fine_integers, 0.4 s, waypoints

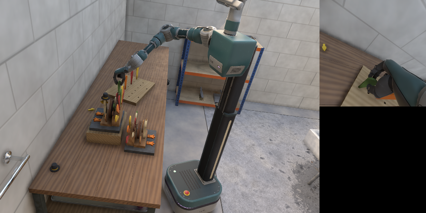R 549 -414 123, 3 -3 -100, 73 -68 4, 16, tips 15 31 124, 24 62 126, 7 62 125, -10 40 66, -22 39 59. Base. Camera 947 1086 960, -37 -75 -54, -92 37 13
54895,-41362,12347,28488,12383,211,1633,1541,3065,12438,2400,6151,12598,654,6245,12539,-994,4015,6563,-2164,3931,5934,0,0,0

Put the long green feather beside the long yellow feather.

54927,-41389,12356,28384,12551,96,165,1547,3708,12439,2399,5214,12495,653,5441,12542,-998,4026,6553,-2154,3862,5954,11,64,4
